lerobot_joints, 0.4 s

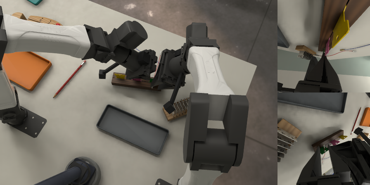R joints 22 17 104 47 57 9, 335 -79 63, -5 57 -82, -28 78 56, 26. L joints 44 16 111 14 72 -22, 353 -35 48, 22 -64 -74, 95 31 1, 0. Camera 22 -205 815, 33 21 -92, 45 -89 -4
{"right_j1.pos": 22.5, "right_j2.pos": 17.3, "right_j3.pos": 104.3, "right_j4.pos": 46.8, "right_j5.pos": 56.6, "right_j6.pos": 8.9, "right_grip.pos": 35, "left_j1.pos": 44.1, "left_j2.pos": 15.5, "left_j3.pos": 111.1, "left_j4.pos": 14.2, "left_j5.pos": 72.2, "left_j6.pos": -21.7, "left_grip.pos": 0}

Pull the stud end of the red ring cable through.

{"right_j1.pos": 22.7, "right_j2.pos": 15.0, "right_j3.pos": 109.3, "right_j4.pos": 40.4, "right_j5.pos": 57.4, "right_j6.pos": 13.8, "right_grip.pos": 24, "left_j1.pos": 44.1, "left_j2.pos": 15.5, "left_j3.pos": 111.1, "left_j4.pos": 14.2, "left_j5.pos": 72.2, "left_j6.pos": -21.7, "left_grip.pos": 0}
